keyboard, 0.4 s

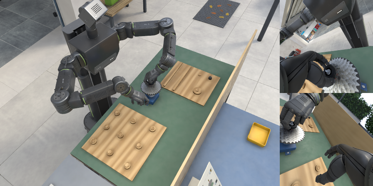R -48 1047 769, 0 100 0, 100 0 -4, 60, tips 12 3 105, 20 76 105, 5 76 105, -8 34 55, -18 33 50. L 23 1083 957, -2 100 -1, 98 2 21, 34, tips 12 -15 105, 20 -62 105, 6 -62 106, -9 -36 47, -18 -35 43. Base. Camera 1259, -3 78 63, 100 4 0

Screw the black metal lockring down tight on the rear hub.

R> x1 L> z9 thumb 0 11 1 index 0 -7 0 middle -1 -9 1
